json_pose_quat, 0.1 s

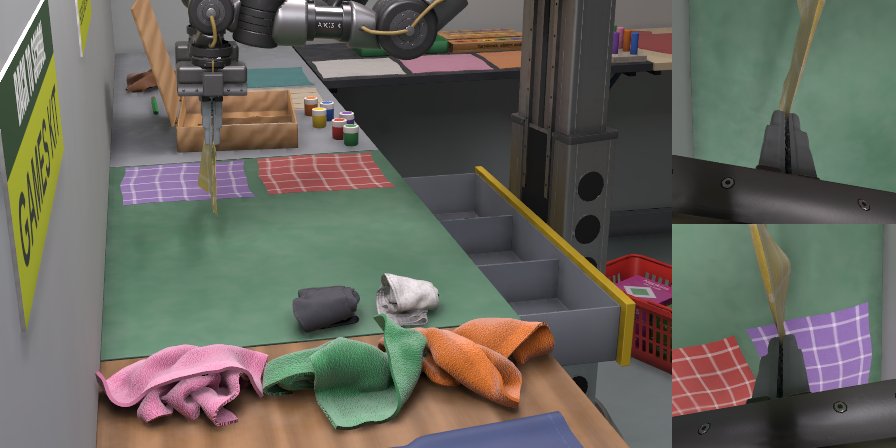R 600 -89 989, 4 -1 -100, 97 -23 4, 2. L 648 104 990, 4 -1 -100, -97 22 -4, 2. Base. Camera 1101 1709 1437, -36 -87 -34, -92 39 -1
{"right": {"position": [0.600, -0.089, 0.989], "rotation": [0.014, 0.783, 0.621, 0.013], "gripper": 0.002}, "left": {"position": [0.648, 0.104, 0.990], "rotation": [0.014, -0.624, 0.781, -0.017], "gripper": 0.002}, "base": [0.000, 0.000, 0.000]}

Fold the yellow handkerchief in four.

{"right": {"position": [0.570, -0.082, 0.980], "rotation": [0.027, 0.783, 0.622, 0.019], "gripper": 0.000}, "left": {"position": [0.619, 0.110, 0.980], "rotation": [0.023, -0.624, 0.781, -0.025], "gripper": 0.000}}
